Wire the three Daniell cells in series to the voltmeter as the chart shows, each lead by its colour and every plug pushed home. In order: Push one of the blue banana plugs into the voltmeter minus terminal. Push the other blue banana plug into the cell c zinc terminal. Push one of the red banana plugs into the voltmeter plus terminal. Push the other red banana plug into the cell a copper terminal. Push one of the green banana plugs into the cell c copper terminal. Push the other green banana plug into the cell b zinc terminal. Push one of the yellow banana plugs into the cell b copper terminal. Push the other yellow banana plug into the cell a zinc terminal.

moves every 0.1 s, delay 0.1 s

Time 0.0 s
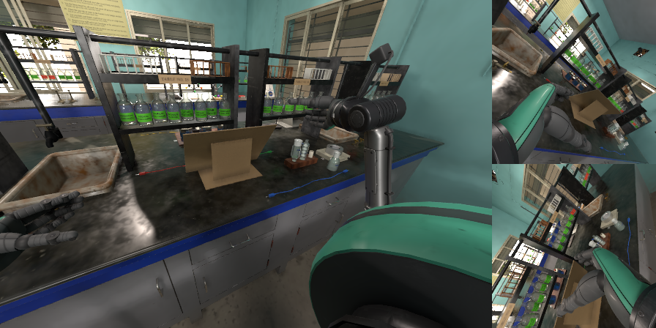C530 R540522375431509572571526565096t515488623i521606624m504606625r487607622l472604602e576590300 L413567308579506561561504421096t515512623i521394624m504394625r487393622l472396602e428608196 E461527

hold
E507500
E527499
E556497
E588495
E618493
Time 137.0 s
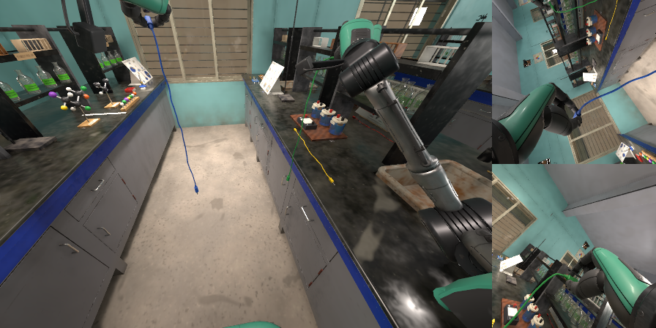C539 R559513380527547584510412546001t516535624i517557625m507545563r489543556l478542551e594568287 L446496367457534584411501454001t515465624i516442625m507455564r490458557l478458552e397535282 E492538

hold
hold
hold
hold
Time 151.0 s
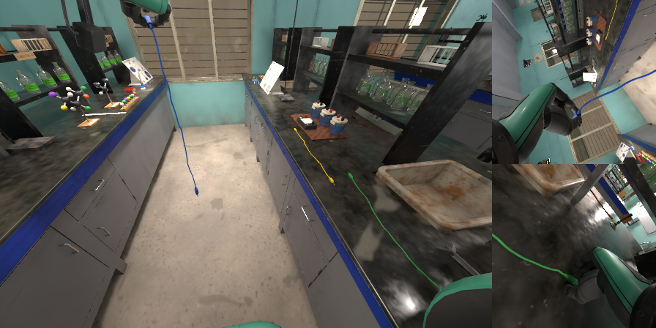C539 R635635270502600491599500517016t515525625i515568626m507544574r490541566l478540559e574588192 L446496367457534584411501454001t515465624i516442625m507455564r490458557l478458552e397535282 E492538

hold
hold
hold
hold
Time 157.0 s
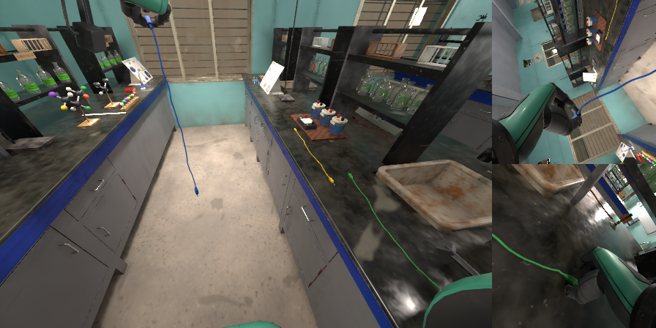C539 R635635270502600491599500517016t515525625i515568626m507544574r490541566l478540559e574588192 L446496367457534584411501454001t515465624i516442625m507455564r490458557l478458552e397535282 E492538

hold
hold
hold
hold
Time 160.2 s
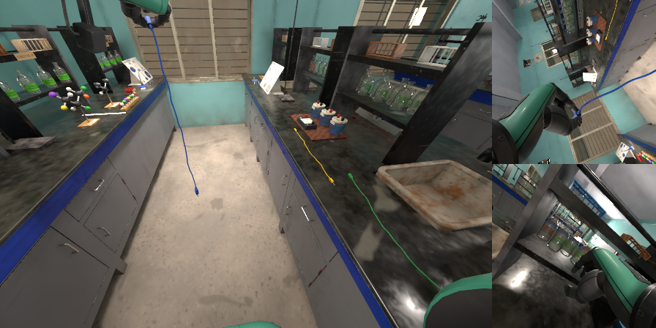C539 R677567260552585507584448511016t515525625i515568626m507544574r490541566l478540559e588581193 L446496367457534584411501454001t515465624i516442625m507455564r490458557l478458552e397535282 E492538

hold
hold
R500500500
hold
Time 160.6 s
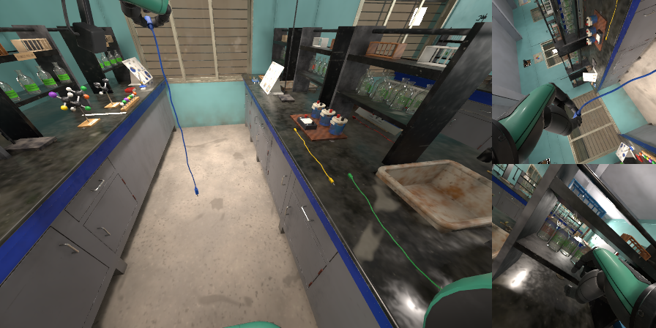C539 R677567260552585507585448511016t515525625i515568626m507544574r490541566l478540559e588581193 L446496367457534584411500454001t515465624i516442625m507455564r490458557l478458552e397535282 E492538

B503501500
B507502500
B512503500
B517504500
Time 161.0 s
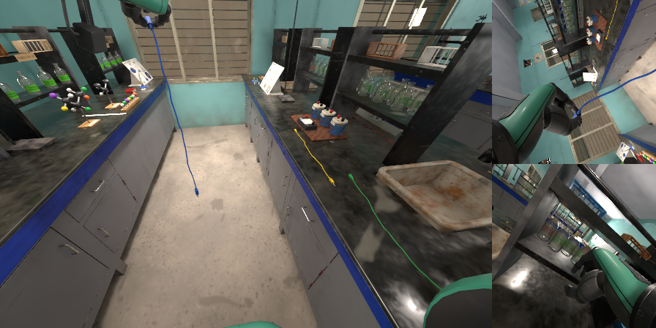C539 R677568260552585507585448510016t515525625i515568626m507544574r490541566l478540559e588581193 L446495367457534584411501454001t515465624i516442625m507455564r490458557l478458552e397535282 E492538

B522506500
B526507500
B530508500
B534509500
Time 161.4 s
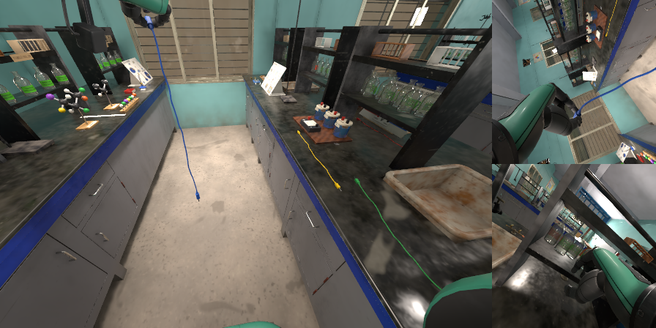C539 R677567260552585507585448511016t515525625i515568626m507544574r490541566l478540559e589581192 L446496367457534584411501454001t515465624i516442625m507455564r490458557l478458552e398535281 E492538

B538511500
B541511500
B545512499
B547513499
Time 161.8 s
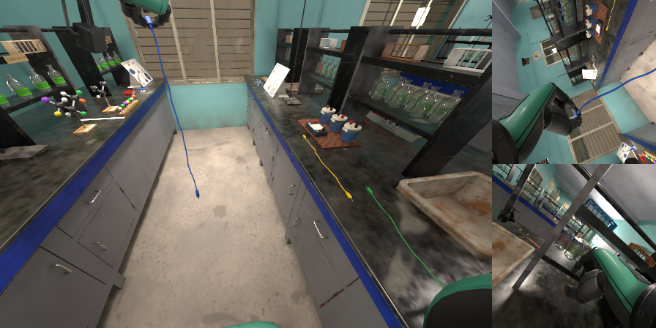C539 R677567260552585507585448511016t515525625i515568626m507544574r490541566l478540559e589581191 L446496367457534584411501454001t515465624i516442625m507455564r490458557l478458552e398535280 E492538

B549514500
B549513500
B551513500
B551514500
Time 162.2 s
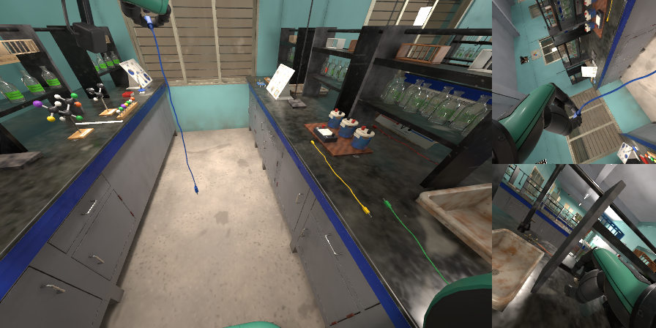C539 R677567260552585506584448511016t515525625i515568626m507544574r490541566l478540559e589581191 L446496367457534584411501454001t515465624i516442625m507455564r490458557l478458552e398535280 E492538

B551514500
B551514500
B550513500
B548513500
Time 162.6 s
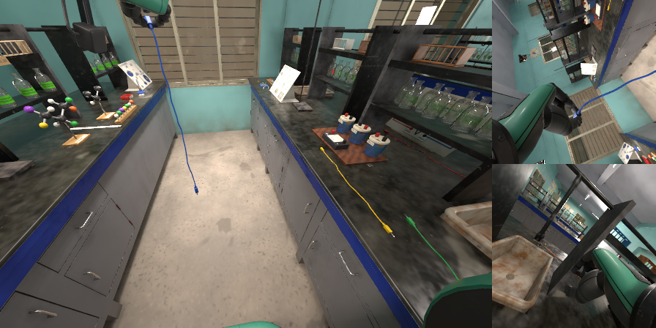C539 R677567260552585506585448511016t515525625i515568626m507544574r490541566l478540559e589581191 L446496367457534584411500454001t515465624i516442625m507455564r490458557l478458552e398535280 E492538

B546512500
B544512500
B541511500
B537510499
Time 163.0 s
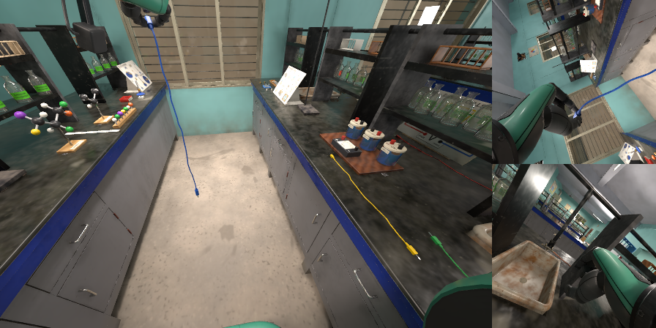C539 R677567260552585506585448511016t515525625i515568626m507544574r490541566l478540559e589581191 L446496367457534584411500454001t515465624i516442625m507455564r490458557l478458552e398535280 E492538

B534509500
B530508500
B525507500
B520506499
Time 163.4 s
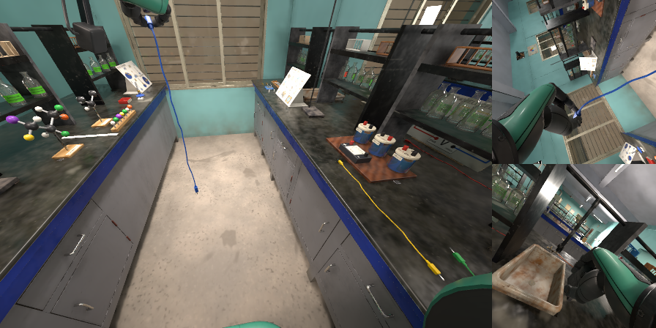C539 R677567260552585506584448511016t515525625i515568626m507544574r490541566l478540559e589581192 L446496367457534584411501454001t515465624i516442625m507455564r490458557l478458552e398535280 E492538

B516505500
B512503500
B506501500
hold
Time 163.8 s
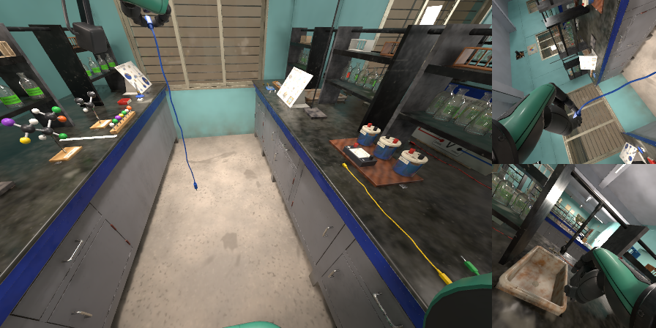C539 R677567260552585506584448511016t515525625i515568626m507544574r490541566l478540559e589581193 L446496367457534584411501454001t515465624i516442625m507455564r490458557l478458552e398535281 E492538

B501501500
B502501500
B503501500
B504501500
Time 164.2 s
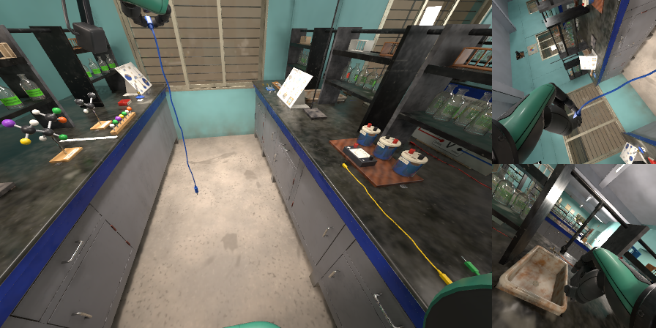C539 R677568260552585507585448510016t515525625i515568626m507544574r490541566l478540559e588581194 L446496367457534584411501454001t515465624i516442625m507455564r490458557l478458552e397535283 E492538

B505501500
B506501500
B507502500
B508502500
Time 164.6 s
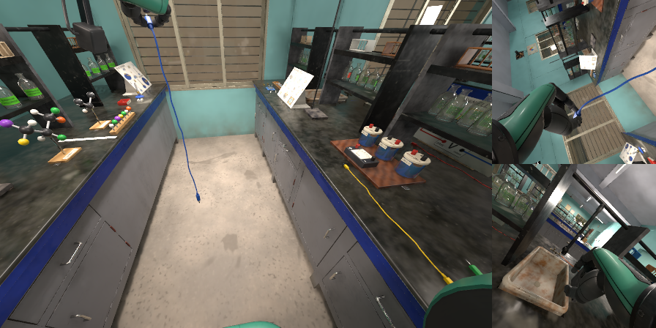C539 R677567260552585506585448511016t515525625i515568626m507544574r490541566l478540559e588581193 L446496367457534584411500454001t515465624i516442625m507455564r490458557l478458552e397535282 E492538

B508502500
B509502500
B510503500
B510503500
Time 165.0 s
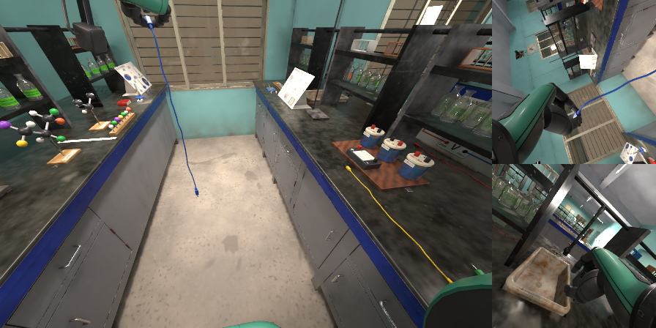C539 R677567260552585507585448511016t515525625i515568626m507544574r490541566l478540559e588581193 L446496367457534584411501454001t515465624i516442625m507455564r490458557l478458552e397535282 E492538

R500500500 B510503500
B511503500
B512503500
B511503500
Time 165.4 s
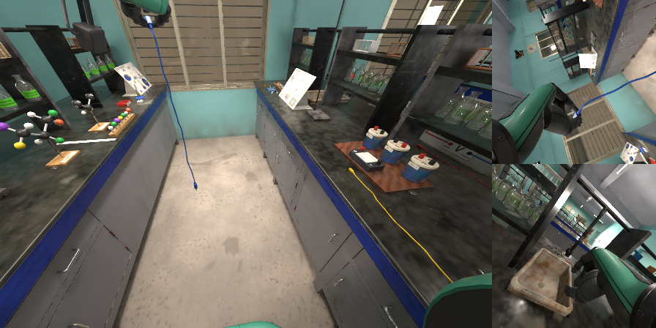C539 R677567260552585507585448511016t515525625i515568626m507544574r490541566l478540559e588581193 L446496367457534584411501454001t515465624i516442625m507455564r490458557l478458552e397535282 E492538

B511503500
B511503500
B511503500
B510503500
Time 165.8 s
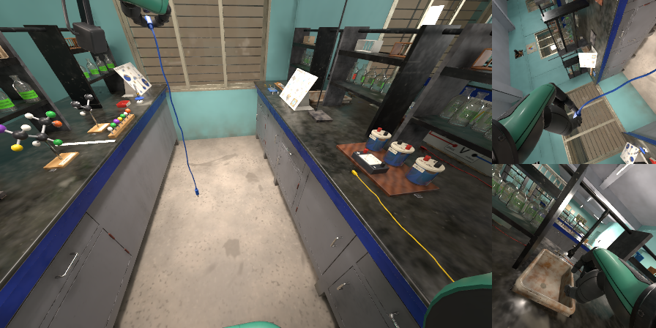C539 R677567260552585506585448511016t515525625i515568626m507544574r490541566l478540559e588581193 L446496367457534584411501454001t515465624i516442625m507455564r490458557l478458552e397535282 E492538

B510503500
B509503500
B509502500
B508502500
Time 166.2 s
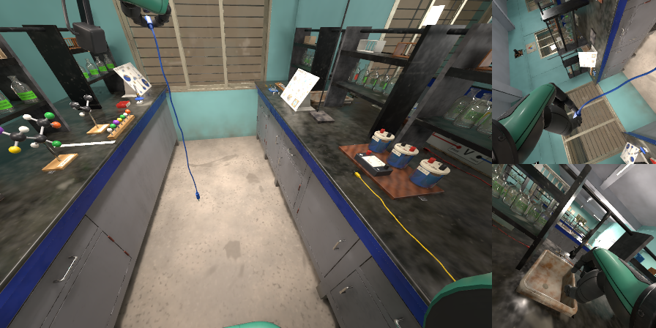C539 R677567260552585506585448511016t515525625i515568626m507544574r490541566l478540559e588581193 L446496367457534584411500454001t515465624i516442625m507455564r490458557l478458552e397535282 E492538

B507502500
B506502500
B505501500
B504501500
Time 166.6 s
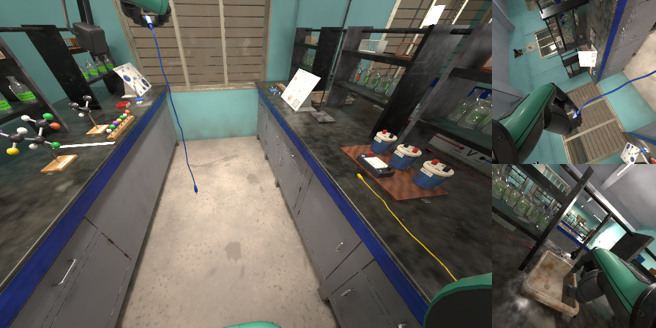C539 R677567260552585506585448511016t515525625i515568626m507544574r490541566l478540559e588581193 L446496367457534584411501454001t515465624i516442625m507455564r490458557l478458552e397535282 E492538

B503501500
B503501500
hold
hold
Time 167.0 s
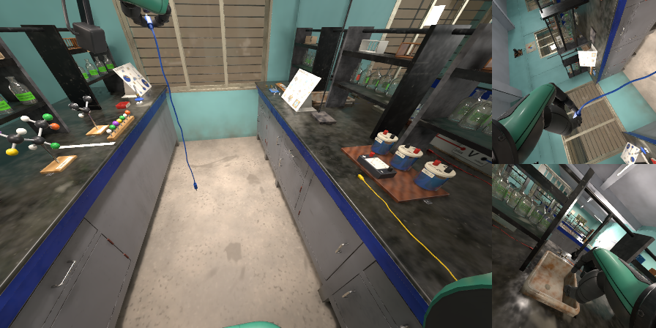C539 R677567260552585506585448511016t515525625i515568626m507544574r490541566l478540559e588581193 L446496367457534584411500454001t515465624i516442625m507455564r490458557l478458552e397535282 E492538

hold
hold
B501500500
B502500500
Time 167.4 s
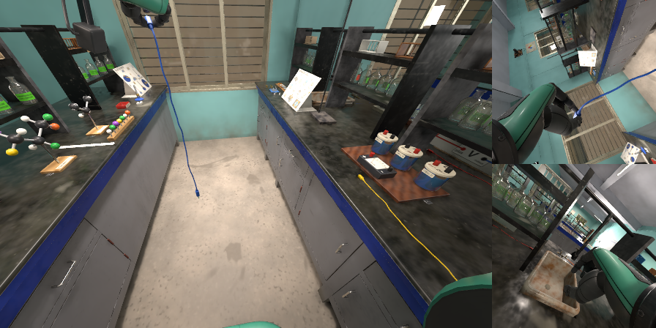C539 R677567260552585506585448511016t515525625i515568626m507544574r490541566l478540559e588581193 L446496367457534584411501454001t515465624i516442625m507455564r490458557l478458552e397535282 E492538

hold
B502501500
B503501500
B504501500
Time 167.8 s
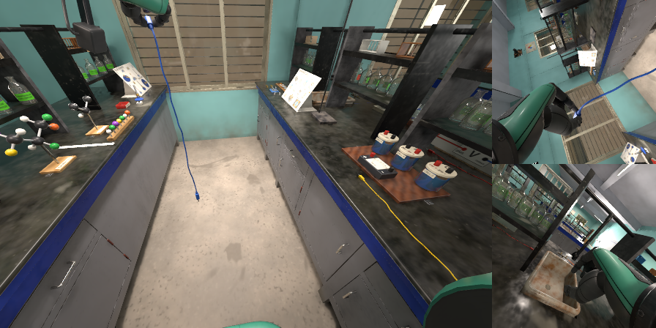C539 R677568260552585506585448511016t515525625i515568626m507544574r490541566l478540559e588581193 L446496367457534584411500454001t515465624i516442625m507455564r490458557l478458552e397535282 E492538

B503501500
B503501500
B504501500
B504501500
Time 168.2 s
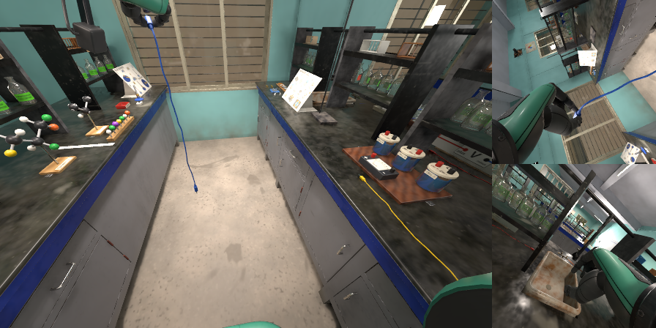C539 R677567260552585506585448511016t515525625i515568626m507544574r490541566l478540559e588581193 L446496367457534584411501454001t515465624i516442625m507455564r490458557l478458552e397535282 E492538

B504501500
B505501500
B505501500
B505502500
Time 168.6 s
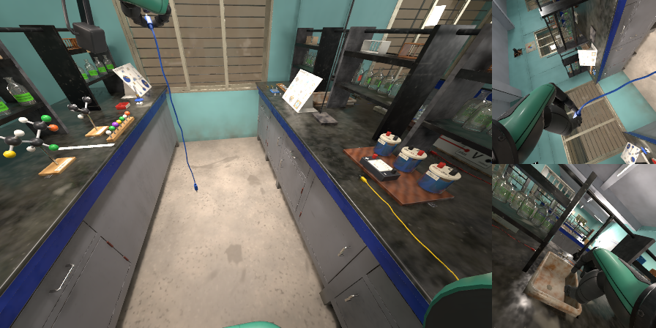C539 R677567260552585507585448511016t515525625i515568626m507544574r490541566l478540559e588581193 L446496367457534584411501454001t515465624i516442625m507455564r490458557l478458552e397535282 E492538

B505502500
B506502500
B505501500
B506501500
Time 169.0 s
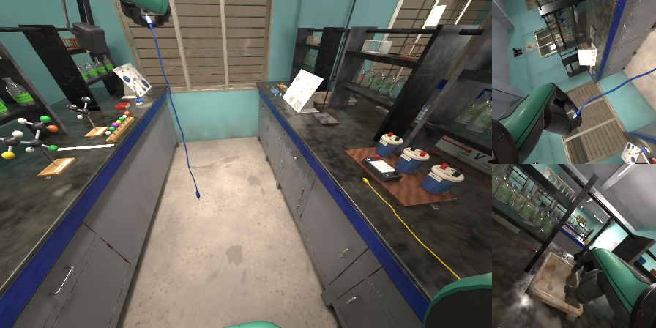C539 R677567260552585507585448511016t515525625i515568626m507544574r490541566l478540559e588581193 L446496367457534584411501454001t515465624i516442625m507455564r490458557l478458552e397535282 E492538

B506501500
B506502500
B505502500
B505502500
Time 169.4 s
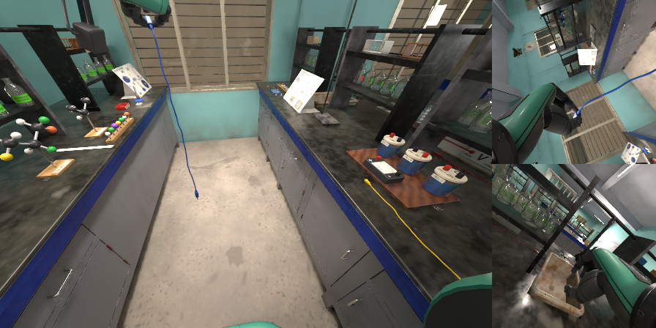C539 R677568260552585506585448511016t515525625i515568626m507544574r490541566l478540559e588581193 L446496367457534584411500454001t515465624i516442625m507455564r490458557l478458552e397535282 E492538

B506501500
B506501500
B506501500
B505502500
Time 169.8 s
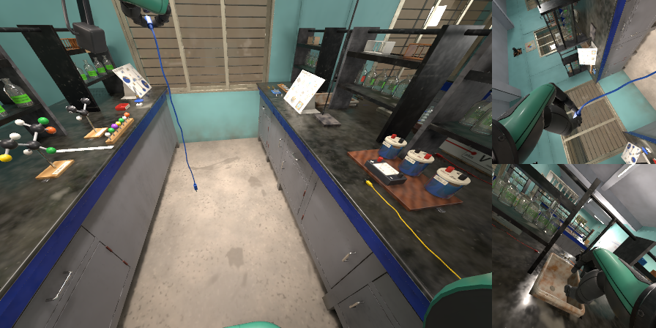C539 R677567260552585506585448511016t515525625i515568626m507544574r490541566l478540559e588581193 L446496367457534584411501454001t515465624i516442625m507455564r490458557l478458552e397535282 E492538

B505502500
B505501500
B505501500
B505501500
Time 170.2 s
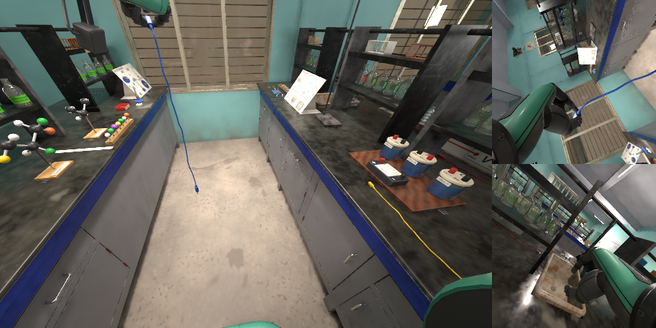C539 R677567260552585507584448511016t515525625i515568626m507544574r490541566l478540559e589581193 L446496367457534584411501454001t515465624i516442625m507455564r490458557l478458552e398535282 E492538

B504501500
B504501500
B504501500
B504501500
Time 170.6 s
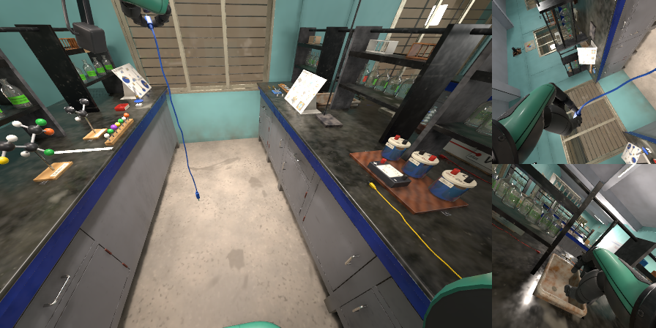C539 R677568260552585506585448511016t515525625i515568626m507544574r490541566l478540559e588581193 L446496367457534584411500454001t515465624i516442625m507455564r490458557l478458552e397535282 E492538

B503501500
B503501500
hold
B502501500
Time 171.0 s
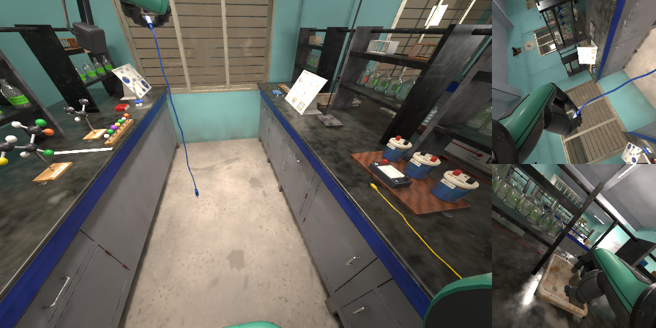C539 R677567260552585506585448511016t515525625i515568626m507544574r490541566l478540559e588581193 L446496367457534584411501454001t515465624i516442625m507455564r490458557l478458552e397535282 E492538

B502501500
hold
hold
B501500500
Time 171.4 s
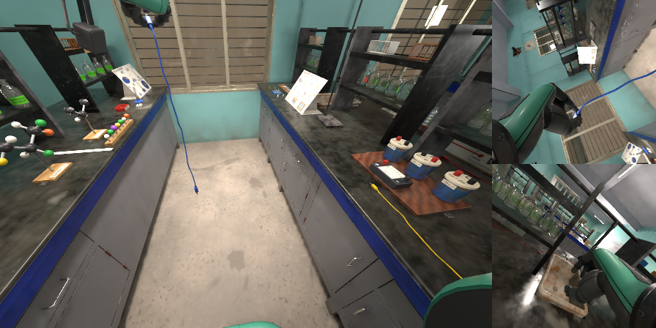C539 R677567260552585506585448511016t515525625i515568626m507544574r490541566l478540559e588581193 L446496367457534584411501454001t515465624i516442625m507455564r490458557l478458552e397535282 E492538

hold
B503501500
B508502500
B516504500
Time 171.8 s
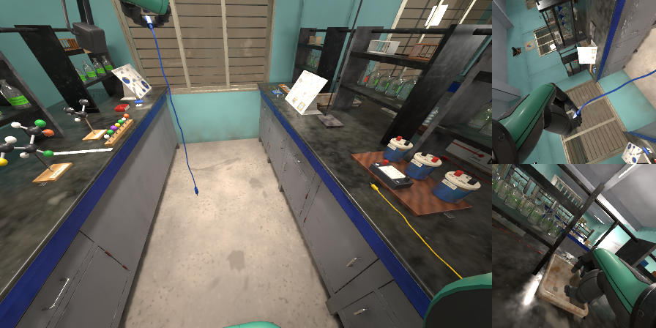C539 R677568260552585507585448511016t515525625i515568626m507544574r490541566l478540559e588581193 L446496367457534584411500454001t515465624i516442625m507455564r490458557l478458552e397535282 E492538

B523506500
B530509499
B536510499
B541511500
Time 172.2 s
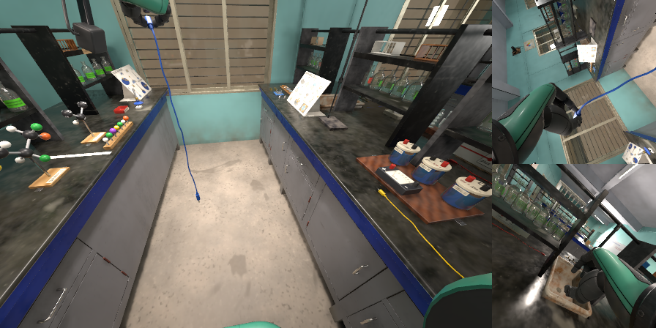C539 R677568260552585507585448511016t515525625i515568626m507544574r490541566l478540559e589581192 L446496367457534584411500454001t515465624i516442625m507455564r490458557l478458552e398535281 E492538

B544512500
B547513500
B547513500
B547512500
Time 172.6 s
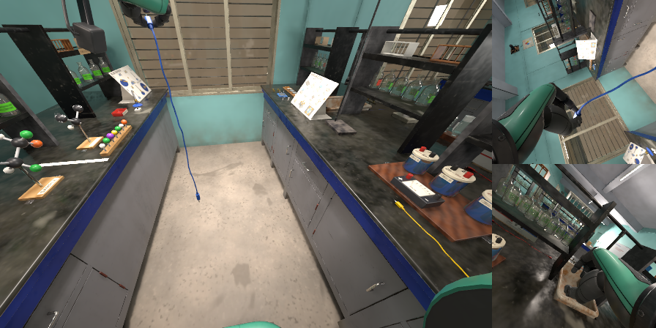C539 R677568260552585507585448511016t515525625i515568626m507544574r490541566l478540559e589581191 L446496367457534584411501454001t515465624i516442625m507455564r490458557l478458552e398535280 E492538

B544512500
B541511500
B536510500
B530508500
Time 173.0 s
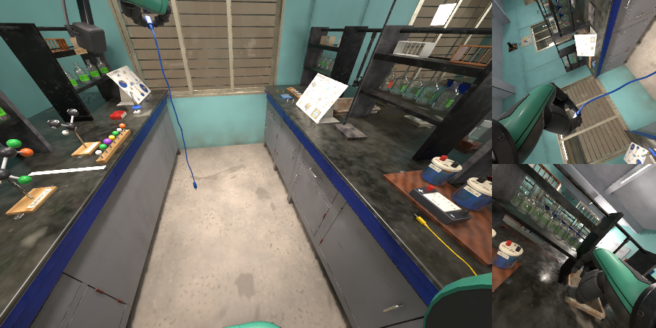C539 R677567260552585506584448511016t515525625i515568626m507544574r490541566l478540559e589581191 L446496367457534584411500454001t515465624i516442625m507455564r490458557l478458552e398535280 E492538

B523506500
B516504500
hold
hold
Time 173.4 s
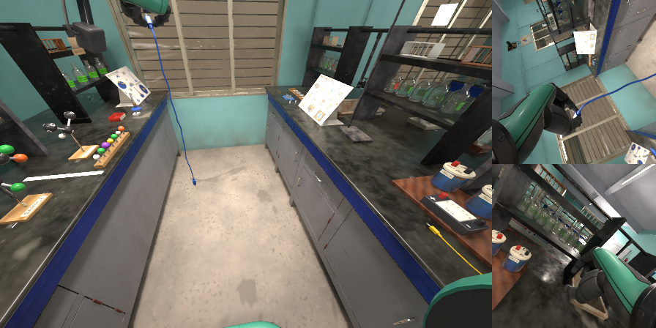C539 R677567260552585506584448511016t515525625i515568626m507544574r490541566l478540559e589581192 L446496367457534584411500454001t515465624i516442625m507455564r490458557l478458552e398535281 E492538

hold
hold
hold
hold
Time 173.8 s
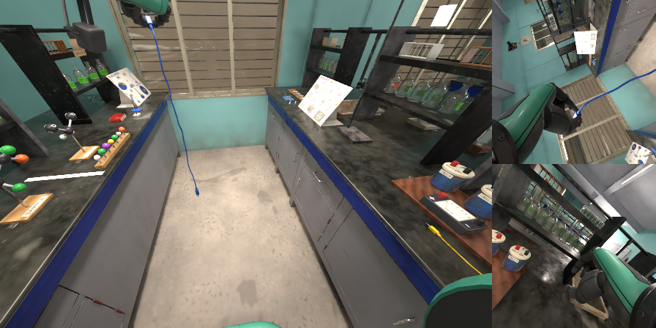C539 R677568260552585507585448510016t515525625i515568626m507544574r490541566l478540559e588581194 L446496367457534584411501454001t515465624i516442625m507455564r490458557l478458552e397535283 E492538

hold
hold
hold
hold
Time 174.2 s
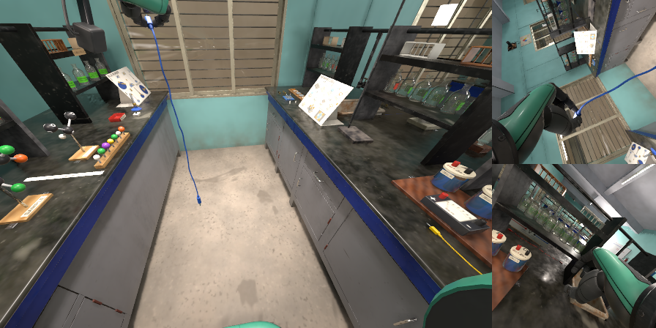C539 R677567260552585506585448511016t515525625i515568626m507544574r490541566l478540559e588581193 L446496367457534584411500454001t515465624i516442625m507455564r490458557l478458552e397535282 E492538

hold
hold
hold
E499500
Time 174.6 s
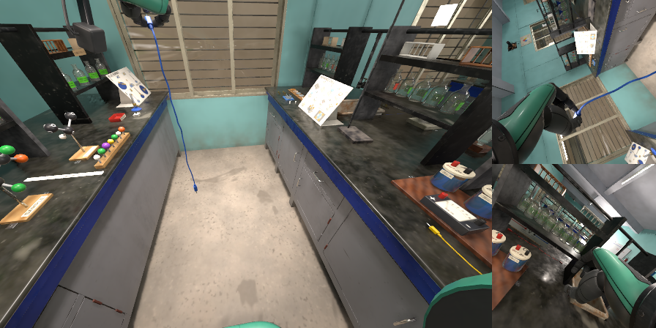C539 R677567260552585506585448511016t515525625i515568626m507544574r490541566l478540559e588581193 L446496367457534584411500454001t515465624i516442625m507455564r490458557l478458552e397535282 E492538

E486498
E461493
E427487
E393481
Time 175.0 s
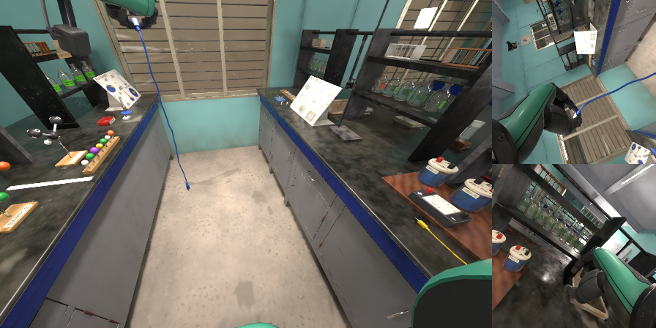C538 R674568274551585510583448517016t515525625i515568626m507544574r490541566l478540559e591581200 L436496363451534580415501448001t515465624i516442625m507455564r490458557l478458552e393536274 E488537

E366476
E350473
E346473
E356474
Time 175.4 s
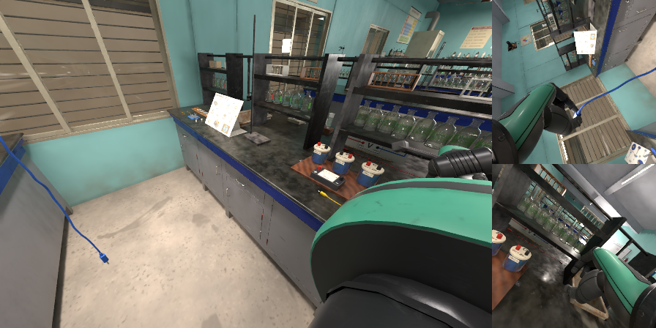C532 R627570357539585535563448557016t515525625i515568626m507544574r490541566l478540559e592583251 L376498313417534544453501412001t515465624i516442625m507455564r490458557l478458552e385538215 E457532

E377478
E408483
E445490
hold
